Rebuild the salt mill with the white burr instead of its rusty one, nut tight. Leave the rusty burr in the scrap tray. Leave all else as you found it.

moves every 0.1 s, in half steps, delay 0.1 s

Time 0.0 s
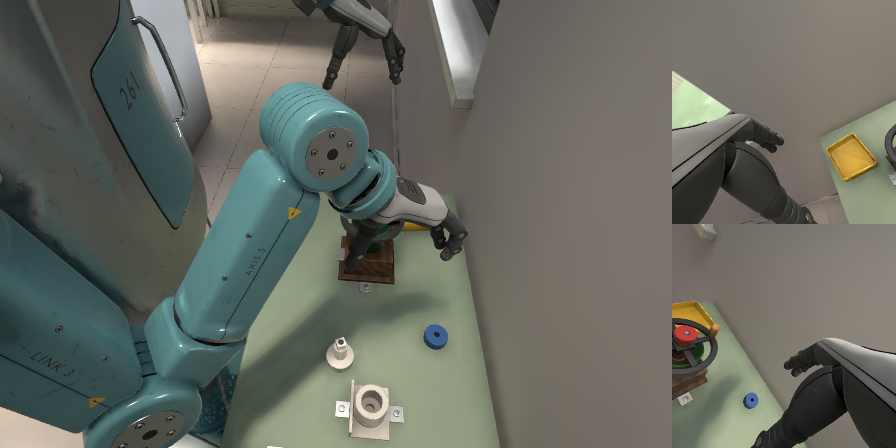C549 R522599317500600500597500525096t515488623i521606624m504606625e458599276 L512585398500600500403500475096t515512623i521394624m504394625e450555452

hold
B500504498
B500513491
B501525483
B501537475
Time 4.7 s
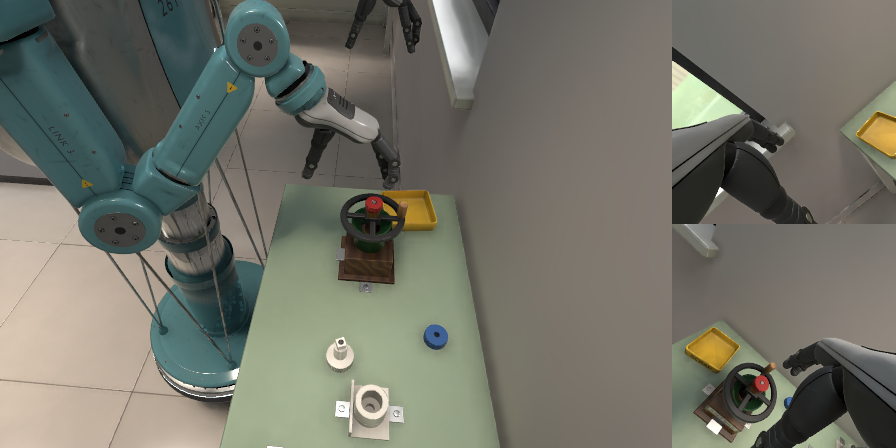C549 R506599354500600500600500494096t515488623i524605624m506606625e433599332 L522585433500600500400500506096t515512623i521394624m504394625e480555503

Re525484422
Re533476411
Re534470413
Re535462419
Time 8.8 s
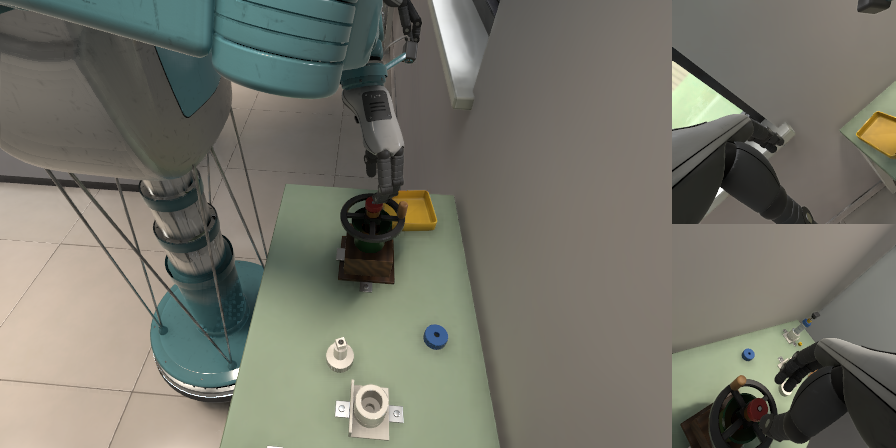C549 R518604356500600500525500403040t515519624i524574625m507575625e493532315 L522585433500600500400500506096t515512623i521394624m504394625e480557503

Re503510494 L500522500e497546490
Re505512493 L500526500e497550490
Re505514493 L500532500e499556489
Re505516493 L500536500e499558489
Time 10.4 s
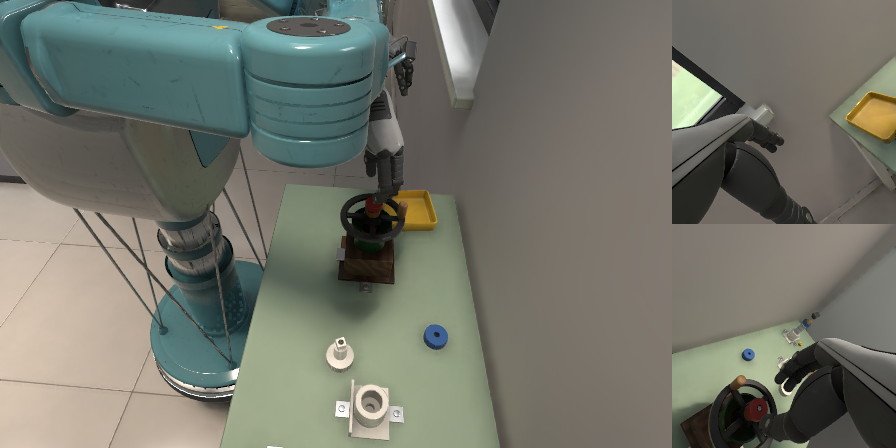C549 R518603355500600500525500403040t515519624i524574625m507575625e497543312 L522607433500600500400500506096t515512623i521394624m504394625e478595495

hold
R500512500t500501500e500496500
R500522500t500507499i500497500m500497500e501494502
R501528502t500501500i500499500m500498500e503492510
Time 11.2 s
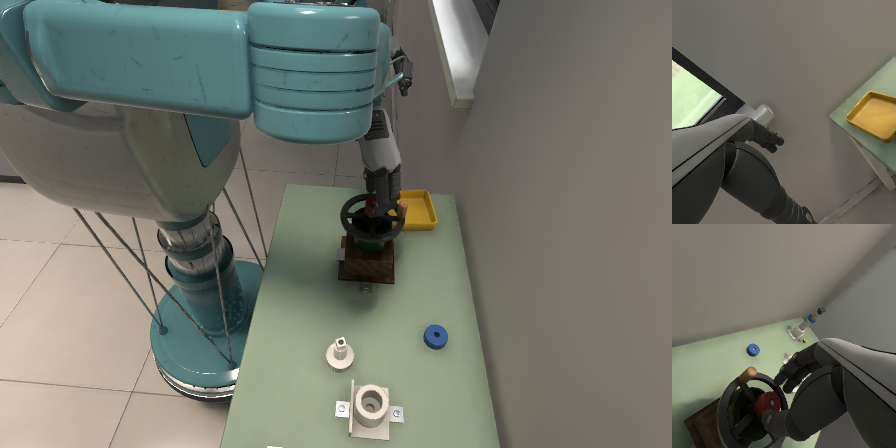C549 R518613356500600500526500403034t515523624i524572625m507572625e498540315 L522607433500600500400500506096t515512623i521394624m504394625e478595495

R500518500t500510501i500489501m500488500
R500512500t500502500i500497500m500498500
Rt500504499i499500499m500499499
Rt501513495i499497497m500497497
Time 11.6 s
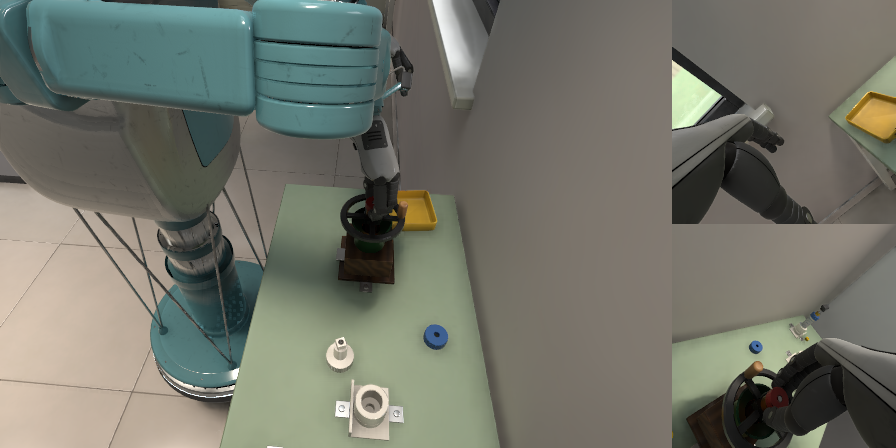C549 R518615356500600500525500403023t515528624i523566625m507566625e498541316 L522607433500600500400500506096t515512623i521394624m504394625e478595495

Rt502521493i499492497m499491496
hold
Rt502520494i499491498m499491497
R501498497500498500500i498490498
R501498497500486500500
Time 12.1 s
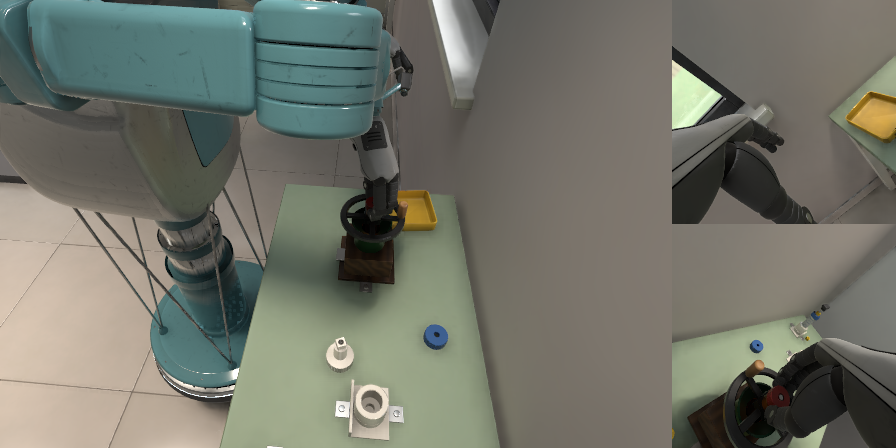C549 R518615356500600500526500403019t515530623i524565624m506564624e498541316 L522607433500600500400500506096t515512623i521394624m504394625e478595495

R501500497500472500500
R501500497500460500500
R501500497500450500500
R502498499500446500500
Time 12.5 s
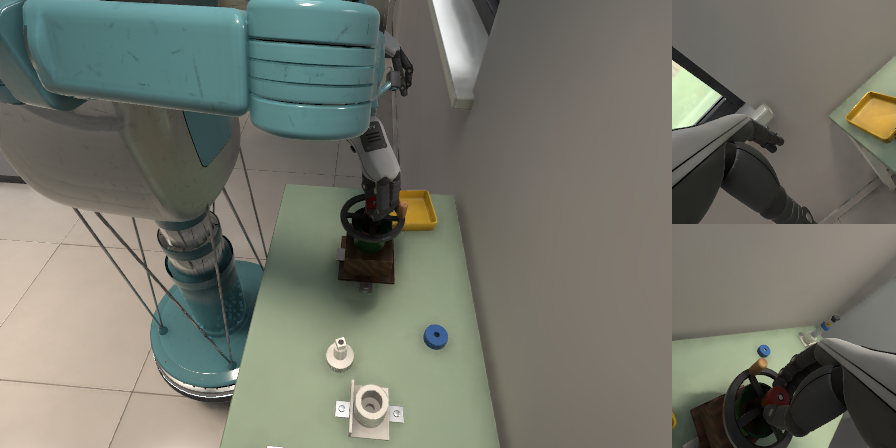C549 R518615356500600500546500411018t518530624i523565625m505563624e496540312 L522607433500600500400500506096t515512623i521394624m504394625e478595495

R502498499500442500500t497520493e485478469
R503500498502430499500
R501500497500416500500t494519493e469476444
R501498497500402500500
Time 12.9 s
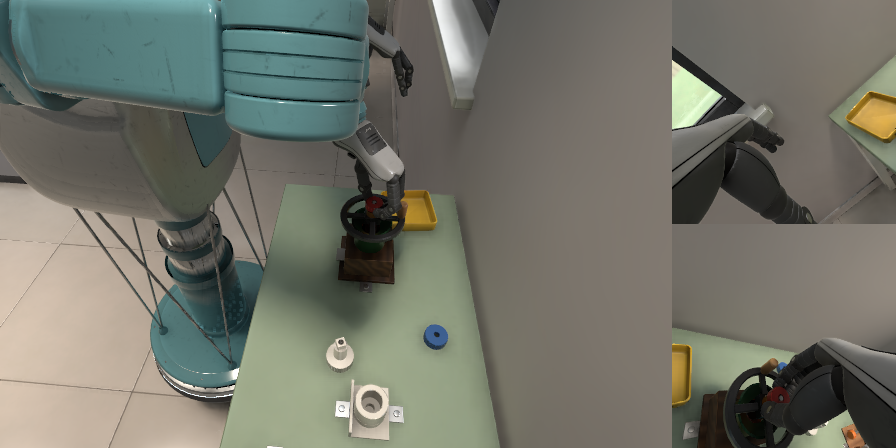C549 R518615356500600500581500442017t522531624i523564625m505562624e492535303 L522607433500600500400500506096t515512623i521394624m504394625e478595495

R499500498500394500500t489518493i500491497m501494498
R499500498502390499500e428504400
R498500497502388499500t486517493i499493497e421518404
R501500493499388498500
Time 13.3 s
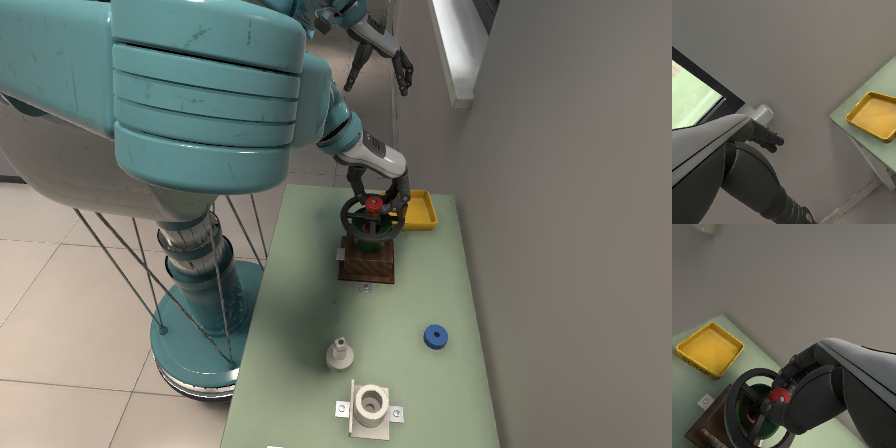C549 R518615357499600501599501514017t518532623i524562624m506565624e479535285 L522607433500600500400500506096t515512623i521394624m504394625e478595495

R502500492499394498500t494518493i499495498m500490496
R505500493502422499500e485448502
R508498493502452499500 Le500502500
R509498495500468500500
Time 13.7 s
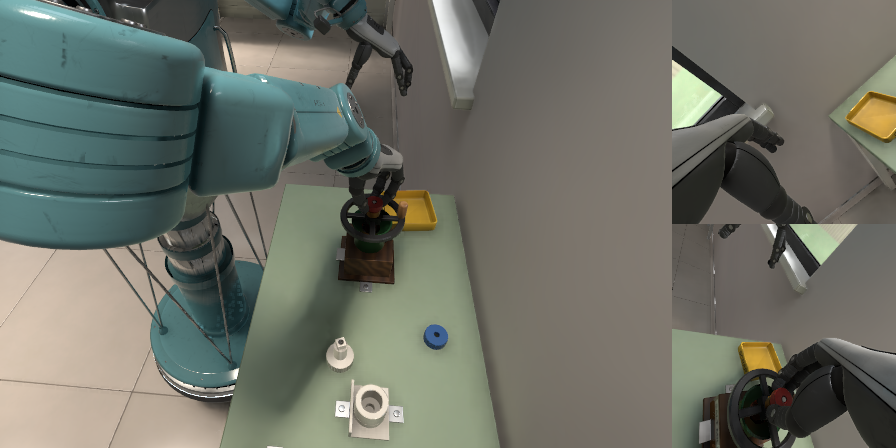C549 R517615356500600501570500572017t514532623i524562624m506566624e475527283 L522607433500600500400500506096t515512623i521394624m504394625e478596495

R509500495499470498500e513456532
R509500495499472498500e508478518
R509500495499472498500e505502504
R510500497499470498500e497532483
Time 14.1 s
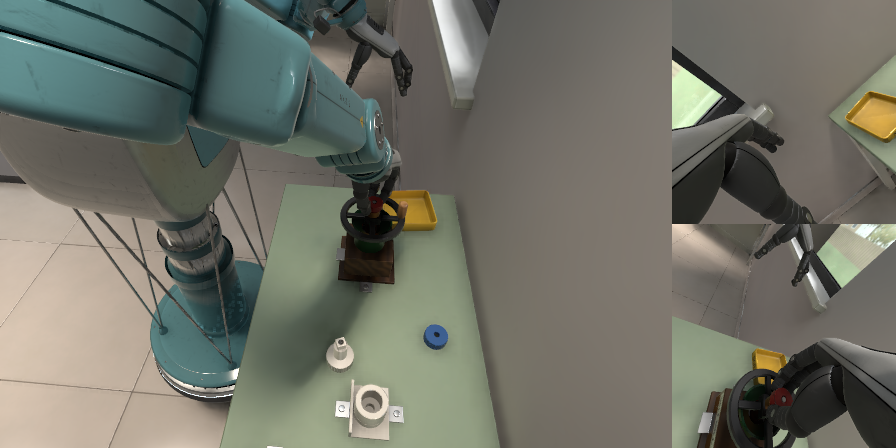C549 R517615356500600500553500585017t514531623i524562624m506566624e476523287 L522607433500600500400500506096t515512623i521394624m504394625e478595495

R511500499500458500500t498518494m500489496e490574462
R511500499500444500500e490598462
R510498497502434499500e502582483
R508498498502422499500e523556512
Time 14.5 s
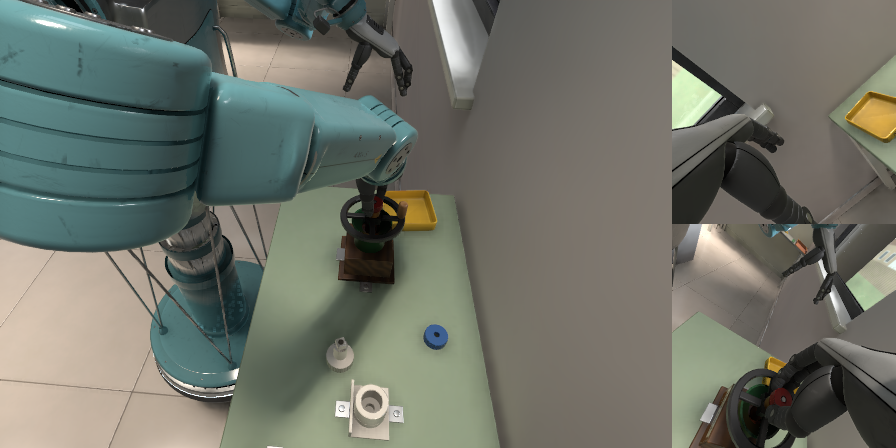C549 R517615356500600500521500598017t515531623i524562624m507565624e475538281 L522607433500600500400500506096t515512623i521394624m504394625e478595495

R509498500502406499500
R510498501502394499500
R508498502502390499500e562524571
R507498505502390499500
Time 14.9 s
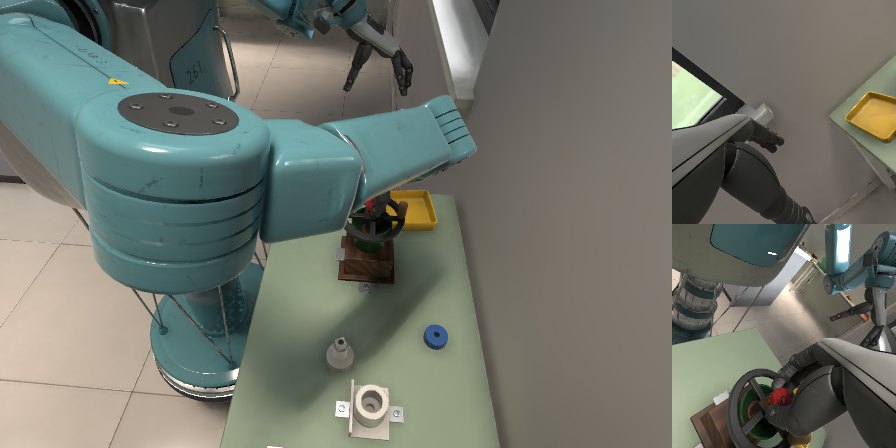C549 R517615355500600500454500589017t515531623i524562624m507566624e485546291 L522607433500600500400500506096t515512623i521394624m504394625e478595495

R506498506500390500500e559508589
R504498507500390500500e550500589
R502498508500390500500e542496587
R502498508500388500500e532494578
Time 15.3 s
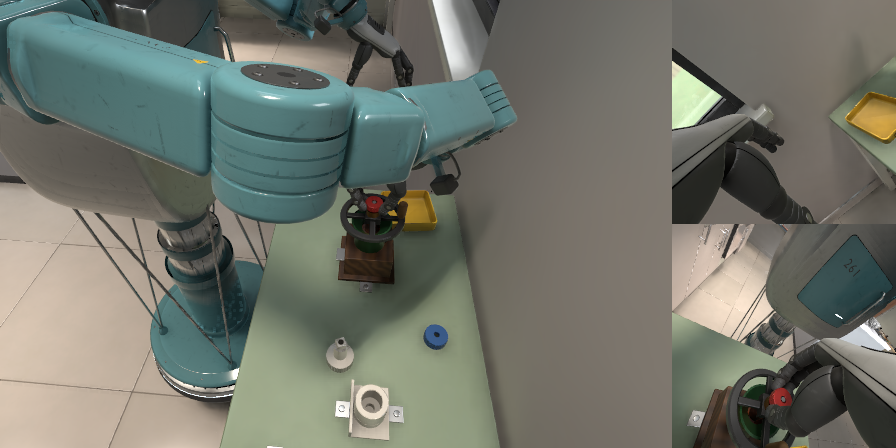C549 R518615355500600500404500529017t515531623i524562624m507566624e495547308 L522607433500600500400500506096t515512623i521394624m504394625e478595495

R499498507500388500500e524490567
R498498508500392500500
R497498506500396500500
R495498507500412500500e508482530
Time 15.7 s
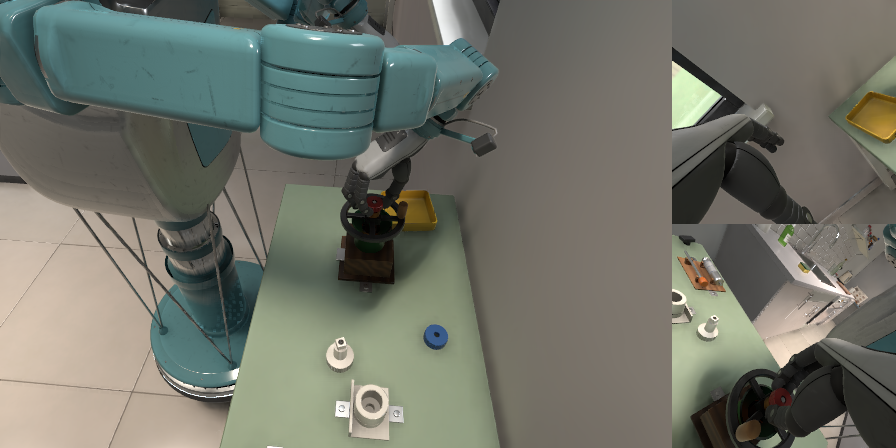C549 R519615355500600500412500453018t515531623i524562624m507565624e499545319 L522607433500600500400500506096t515512623i521394624m504394625e478595495

R494498506498436501500t499519493
R494498506499462503500
R493498504501484502500
hold
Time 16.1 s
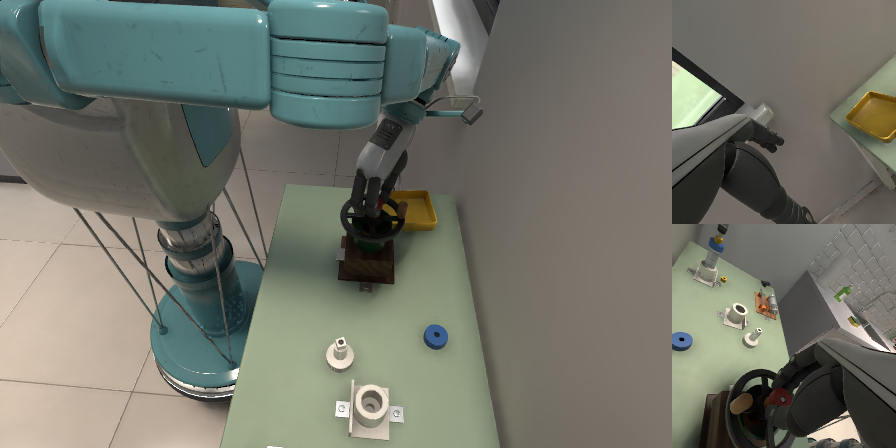C549 R519615355500600500437500422017t515531623i524562624m507565624e499543321 L522607433500600500400500506096t515512623i521394624m504394625e478595495

R493498504500498500500
hold
hold
Rt499510497i499498499m500494498
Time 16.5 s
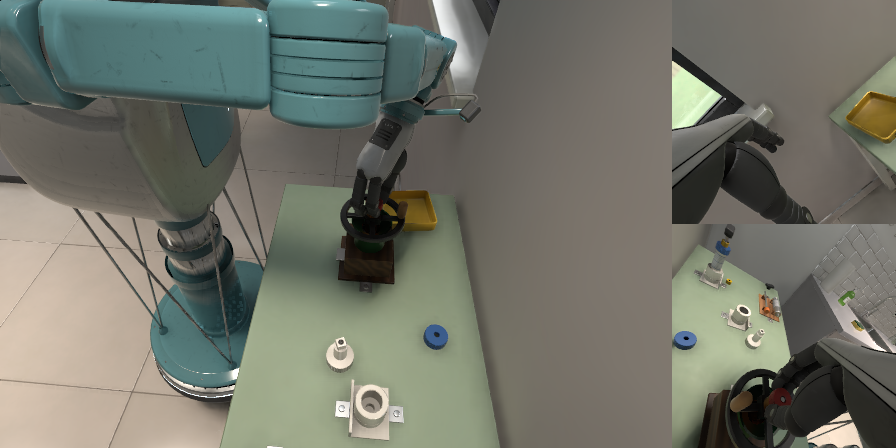C549 R519615355500600500438500422018t516531623i524562624m507565624e499543321 L522607433500600500400500506096t515512623i521394624m504394625e478595495

Rt499500500i500499500m500499500
Rt500499500i500501500m500501500
Rt499499500i500502500m500502500
R497500502t499499500i500503500m500503500
Rt499499500m500503500
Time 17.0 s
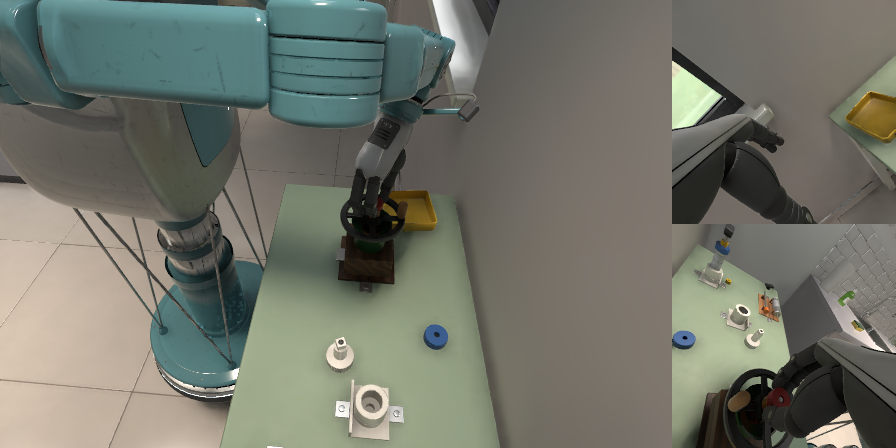C549 R518615356500600500438500422023t516528624i524564624m507567625e499543321 L522607433500600500400500506096t515512623i521394624m504394625e478595495

Rt499499499i500502500m500501500
Ri500499500
R500494500t498498499i500501500m500501500
R500482500500504500500
R500476500500522500500t499498500
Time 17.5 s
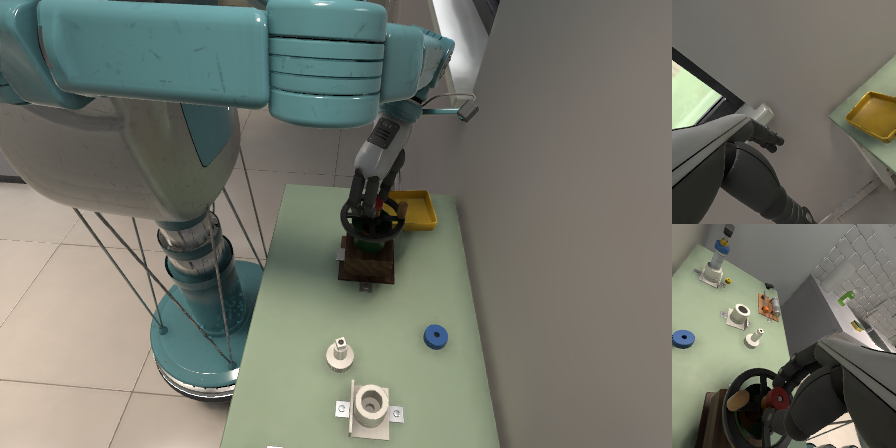C549 R518614356500600500438500422026t515526623i524565624m507569625e499542321 L522607433500600500400500506096t515512623i521394624m504394625e478595495

R500478500500554500500t500498500i500502500m500501500
R500486500500582500500t501498501i500504501m499501500e495506480
R500494500500598500500e492508470
R500498500501606502500t500499501i500503501m499501501
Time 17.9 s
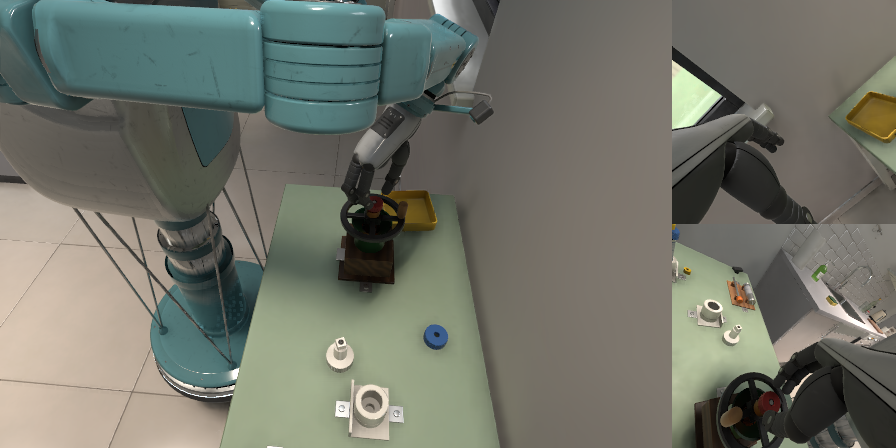C549 R518610356500600500410500456031t515523624i524569624m507570625e498543316 L522607433500600500400500506096t515512623i521394624m504394625e478595495

R500500500501608502500e479510441
R499502498500608500500
R499500498500608500500i500501500e468498426
R500500500500608500500
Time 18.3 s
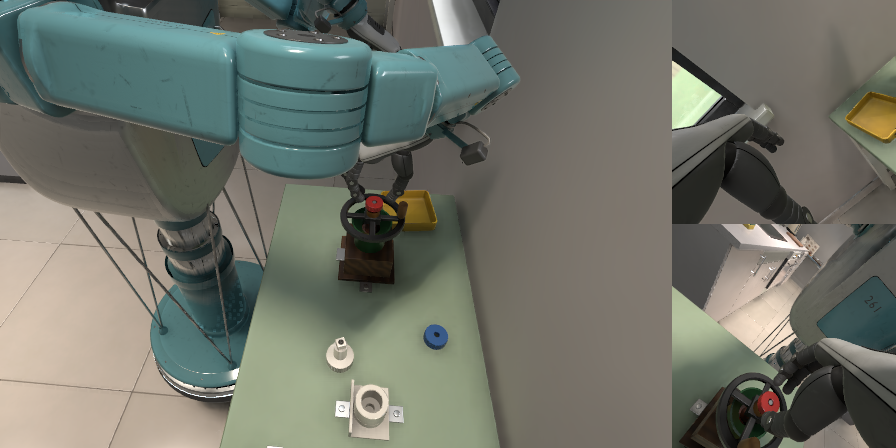C549 R518610356500600500406500534033t515523624i524570625m506571626e493544303 L522607433500600500400500506096t515512623i521394624m504394625e478595495

R502500499500608500500e447492417
R499500498500608500500
R499500498502606499500e438482427
R500500500502604499500
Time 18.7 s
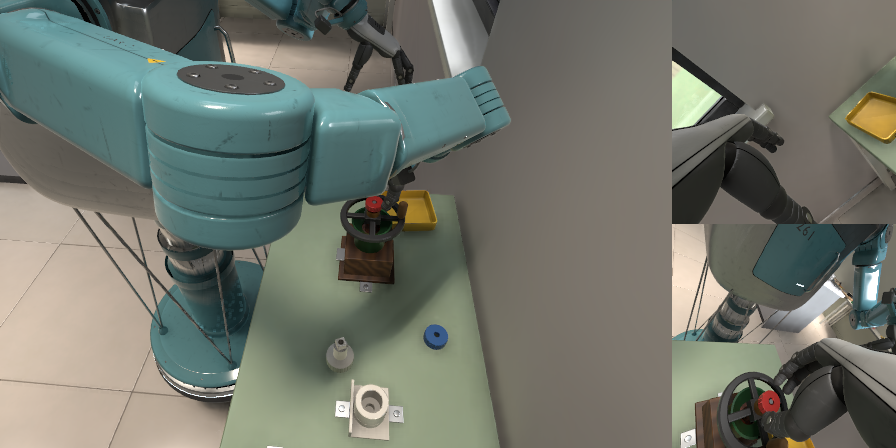C549 R518610356500600500458500591033t515523624i524571625m506571626e481542287 L522607433500600500400500506096t515512623i521394624m504394625e478595495

R500500500500600500500e451464457
R498500501500590500500
R499498503502572499500e477448492
R499498503503556501500
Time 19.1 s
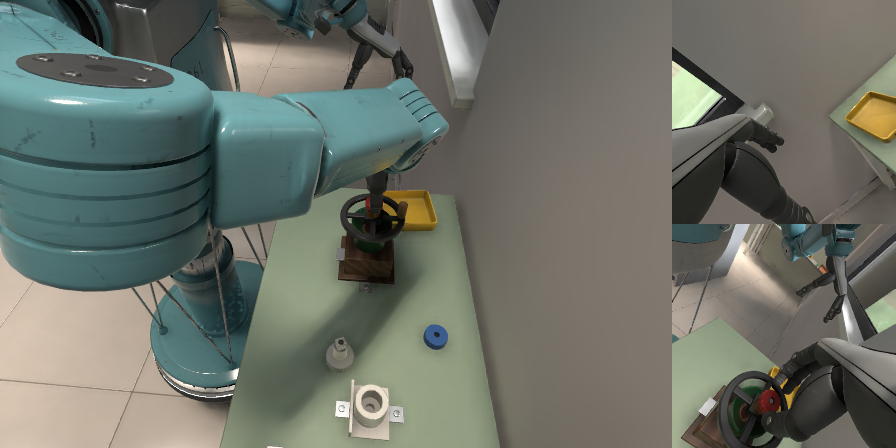C549 R518610355500600499526501597033t515523624i524571625m506571626e473533280 L522607433500600500400500506096t515512623i521394624m504394625e478595495

R500500500503548501500e497458511
R498500501501548502500e493480499
R497500502501552502500e489522484
R500500500500562500500e491560475 Le500500500
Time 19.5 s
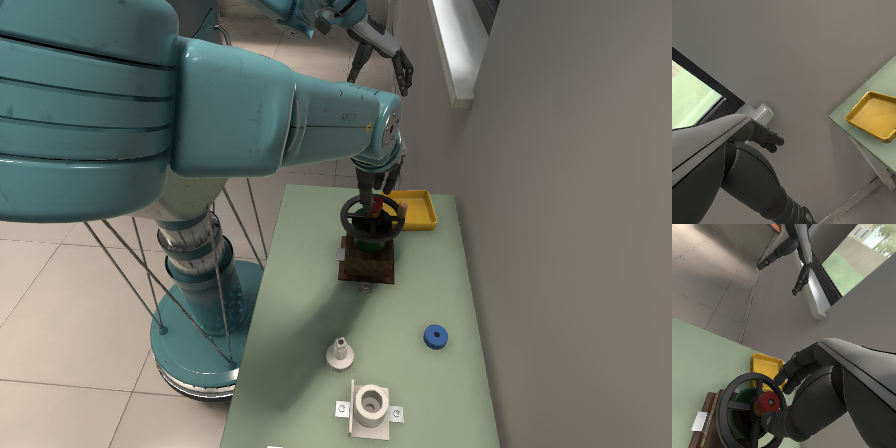C549 R517610356500600500558500581033t515523624i524571625m506571626e472529280 L522607433500600500400500506096t515512623i521394624m504394625e478596495

R503498498499568498500
R503498498499580498500
R503500501500594500500
R505500502502604499500
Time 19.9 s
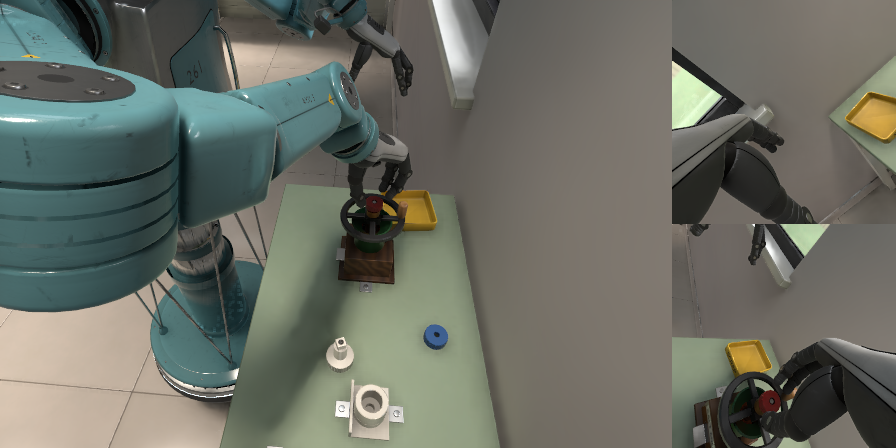C549 R517610355500600500592500540033t515523624i524571625m506571626e475539281 L522607433500600500400500506096t515512623i521394624m504394625e478595495

R503500501500608500500e571516570
R500500500500610500500
R500500500497610499500e570514592
R500502500498610501500e559508593 L500500500
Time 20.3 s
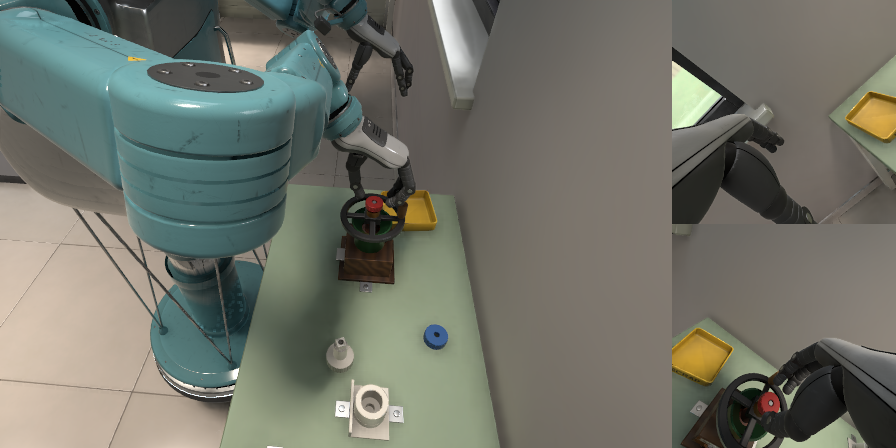C549 R518610356500600501593500463033t515523624i524571625m506571626e489543296 L522607433500600500400500506096t515512623i521394624m504394625e478595495

R498502501498608501500e548478594
R498504501498600501500e536462590
R500510500498584501500e524466571
R500518500498558501500t500505500i500495500m500494500e514484545
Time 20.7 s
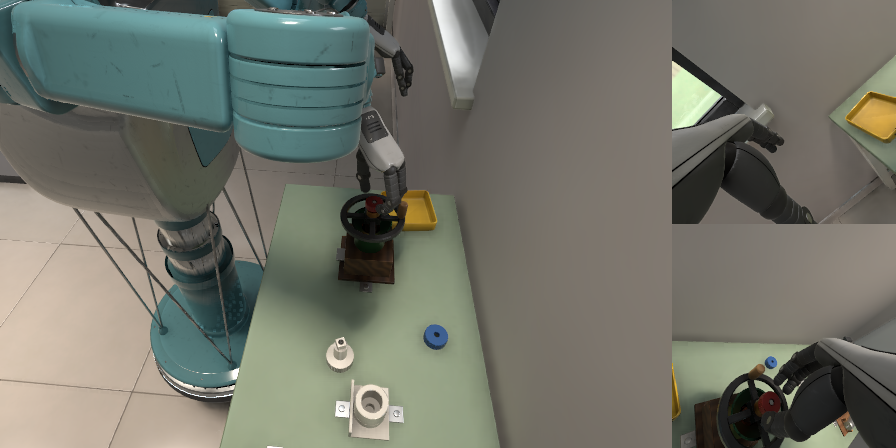C549 R518611356500600500543500410033t515523624i524571625m506571626e497538314 L522607433500600500400500506096t515512623i521394624m504394625e478595495

R500522500500526500500t500511500i500490500m500489500e507500526
R500518500500506500500t500503500i499499500m500498499
R500510500t501509498i499497499m500497498
Rt502514495i499496498m500496497
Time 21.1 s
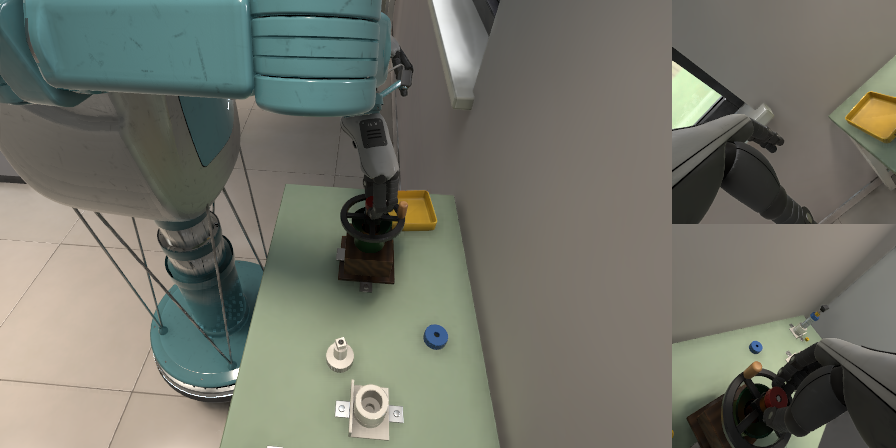C549 R518615356500600500526500403023t515527625i524566625m506565625e498538317 L522607433500600500400500506096t515512623i521394624m504394625e478595495

Rt502517495i499493498m500493497
Rt502517495m500493498
Ri499492498m500492497
Rm500492498
R503500496500492500500t502517495
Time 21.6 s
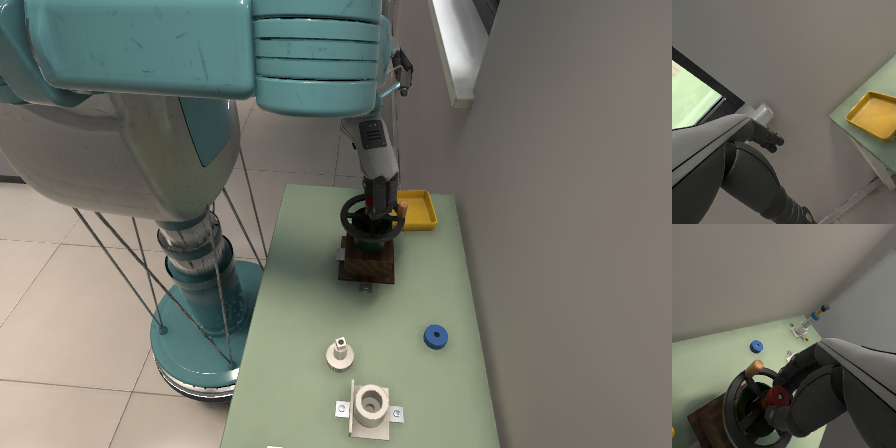C549 R518615356500600500526500403019t514530624i524565624m506564624e498538317 L522607433500600500400500506096t515512623i521394624m504394625e478595495

R503500498500478500500
R502500499500456500500
R502500499500428500500
R503500498502406499500e476472449
